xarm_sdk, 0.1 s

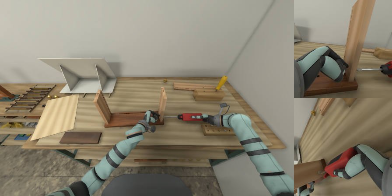R 445 -262 75, 10 99 -9, 56 -14 -81, 35, tips 13 15 104, 16 63 105, 4 63 105. L 458 -68 69, 32 -79 -52, -95 -25 -21, 0, tips 18 -37 68, 15 -40 104, 5 -36 62. Base. Head 0 42. Camera 114 -2 583, 69 0 -72, 0 -100 0
right.set_servo_cartesian([444.7, -261.6, 75.3, -96.5, -34.9, -2.3])
right.set_gripper_position(370)
right.move_thumb(12.9, 15.3, 104.2)
right.move_index(16.3, 62.9, 105.0)
right.move_middle(3.8, 63.1, 105.1)
left.set_servo_cartesian([457.8, -68.4, 69.1, -158.0, -56.2, -93.7])
left.set_gripper_position(0)
left.move_thumb(17.6, -37.2, 67.6)
left.move_index(14.9, -39.7, 104.4)
left.move_middle(5.1, -36.3, 62.2)
base.move(0.0, 0.0, 0.0)
head.move(-0.1, 42.0)

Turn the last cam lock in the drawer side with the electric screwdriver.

right.set_servo_cartesian([452.4, -263.6, 73.3, -96.6, -29.8, -0.7])
right.set_gripper_position(210)
right.move_thumb(18.5, 60.2, 82.3)
right.move_index(17.1, 30.1, 92.1)
right.move_middle(4.0, 45.3, 98.1)
left.set_servo_cartesian([458.1, -68.4, 69.0, -158.0, -56.2, -93.7])
left.move_thumb(17.2, -36.8, 67.7)
left.move_index(14.5, -39.9, 104.4)
left.move_middle(5.2, -36.3, 62.1)
base.move(0.1, 0.0, 0.0)
